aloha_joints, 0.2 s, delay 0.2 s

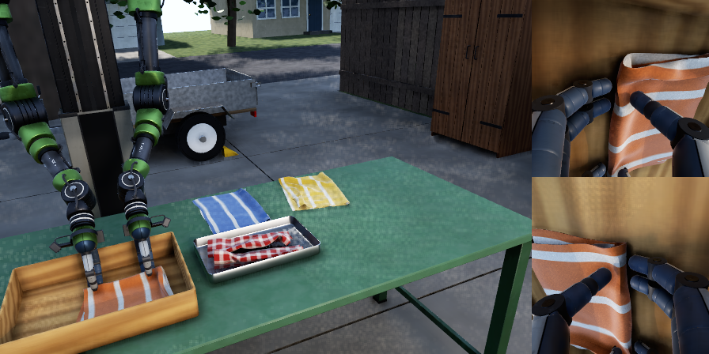R joints -23 6 57 -70 -21 -98, 556 -77 33, 31 0 -95, -95 1 -31, 18, tips 0 -18 146, 12 17 147, -12 17 147. L joints -25 7 56 -72 -22 -96, 557 62 34, 31 0 -95, 95 0 31, 18, tips 0 19 145, 12 -17 147, -12 -17 147. Torso joints 838. Base. Camera 1538 38 673, -86 34 -39, 38 92 -5
[-0.441, 0.127, 0.974, -1.255, -0.390, -1.673, 0.15, 0.000, 0.019, 0.145, 0.012, -0.017, 0.147, -0.012, -0.017, 0.147, -0.407, 0.109, 0.996, -1.229, -0.372, -1.709, 0.14, 0.000, -0.018, 0.146, 0.012, 0.017, 0.147, -0.012, 0.017, 0.147, 0.838, 0.000, 0.000, 0.000]

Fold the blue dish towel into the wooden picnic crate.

[-0.406, 0.126, 1.158, -0.552, -0.581, -2.383, 0.15, 0.000, 0.019, 0.146, 0.012, -0.017, 0.147, -0.012, -0.018, 0.147, -0.373, 0.111, 1.177, -0.512, -0.574, -2.437, 0.15, 0.000, -0.019, 0.146, 0.012, 0.017, 0.147, -0.012, 0.017, 0.146, 0.838, 0.000, 0.000, 0.000]
